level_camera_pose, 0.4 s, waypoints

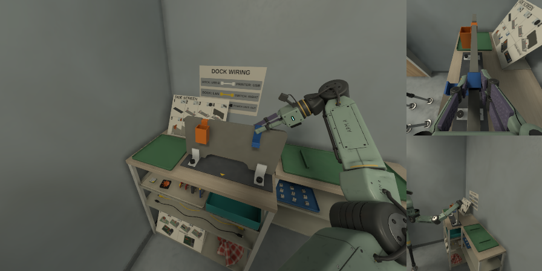R 237 262 505, -72 63 28, 37 1 93, 24. Base. Head 7 30. Camera 1365, 0 51 86, 100 0 0
R559566376428563528537501593024 B500500500 E500500

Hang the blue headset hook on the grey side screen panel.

R559568376428563528537501593010
